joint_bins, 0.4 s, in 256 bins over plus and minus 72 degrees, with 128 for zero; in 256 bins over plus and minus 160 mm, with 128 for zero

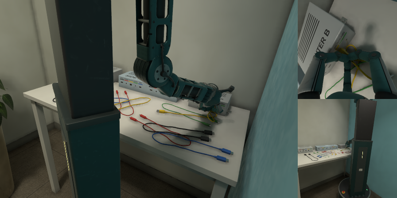R joints -3 -5 76 96 -23 69, 491 87 36, 55 19 -81, -69 -45 -57, 0, tips 0 -5 134, 9 5 138, -9 5 138. Torso joints 811. Base. Camera -199 -444 454, 47 77 -43, 86 -50 5

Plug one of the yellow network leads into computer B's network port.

131 125 132 126 125 129 15 128 128 128 128 128 128 128 128 128 128 129 128 128
